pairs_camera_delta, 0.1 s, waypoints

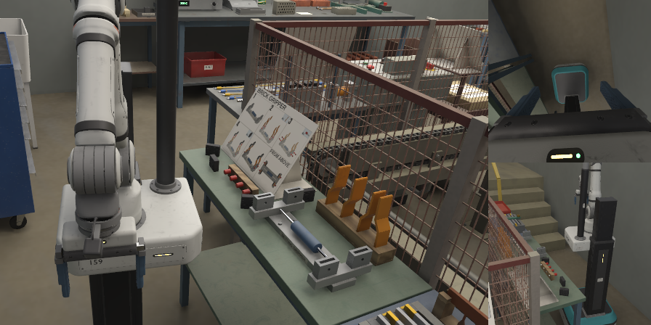R -241 208 786, -9 89 46, -96 5 -28, 110. Base. Camera 1657, 9 -88 -46

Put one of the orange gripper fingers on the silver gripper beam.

position x=+1 y=+2 z=-1 rotation rx=+0.3 ry=+0.0 rz=+0.0 | base forward=+0 left=+0 turn_left=+0.7
